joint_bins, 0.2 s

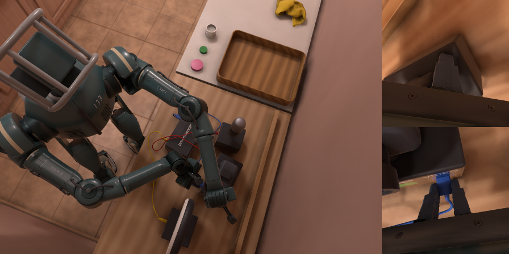R joints 88 -14 -100 64 -117 65 66, 532 188 47, 50 18 -85, 36 -93 1, 20. L joints 103 15 -122 49 -77 79 7, 639 218 89, 10 24 -97, -39 -88 -26, 0. Torso joints 310. Base. Camera 580 26 1171, -22 25 -94, 65 76 5

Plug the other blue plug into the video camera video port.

128 129 128 129 128 128 128 74 128 128 128 127 128 128 128 0 128 128 128 128
